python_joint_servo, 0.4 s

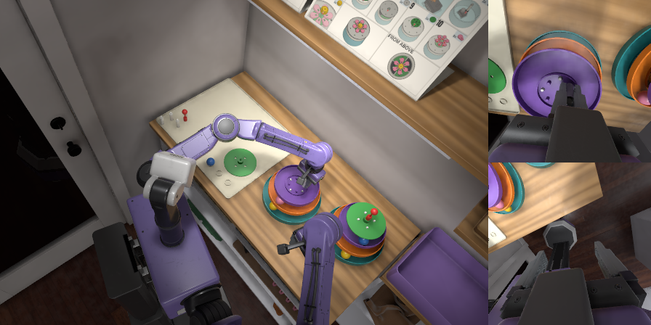R joints 152 52 67 109 3 -133 104, 371 -206 366, 0 0 -100, 0 -100 0, 94. L joints 111 13 62 62 -31 -98 86, 612 90 144, 0 0 -100, 26 -97 0, 15. Torso joints 741. Base. Camera 5 -383 1367, 29 45 -84, 90 -43 8
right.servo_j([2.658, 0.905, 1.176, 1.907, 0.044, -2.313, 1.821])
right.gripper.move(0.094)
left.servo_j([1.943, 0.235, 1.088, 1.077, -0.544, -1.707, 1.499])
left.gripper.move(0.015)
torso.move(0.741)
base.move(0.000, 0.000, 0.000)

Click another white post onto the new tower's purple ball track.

right.servo_j([2.650, 0.900, 1.176, 1.899, 0.040, -2.312, 1.816])
left.servo_j([1.914, 0.228, 1.074, 1.069, -0.568, -1.670, 1.479])
left.gripper.move(0.000)
